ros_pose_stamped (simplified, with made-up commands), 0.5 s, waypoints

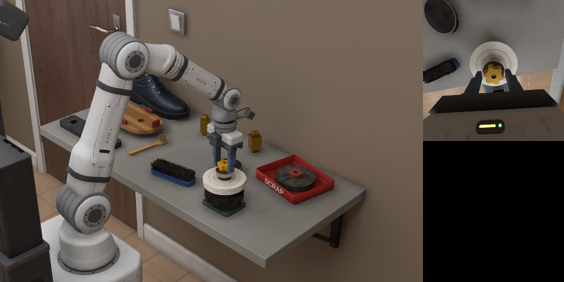R 516 -59 145, 0 0 -100, -11 -99 0, 52. Base. Camera -727 -1241 1169, 62 62 -48, 71 -71 1
pose: {position: {x: 0.5159, y: -0.0585, z: 0.1448}, orientation: {x: -0.998, y: 0.057, z: 0.002, w: 0.001}}
gripper: {position: 0.0524}
base: {forward: 0.0000, left: 0.0000, turn_left: 0.000}

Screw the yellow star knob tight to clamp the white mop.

pose: {position: {x: 0.5155, y: -0.0592, z: 0.1443}, orientation: {x: -0.885, y: -0.466, z: 0.002, w: 0.000}}
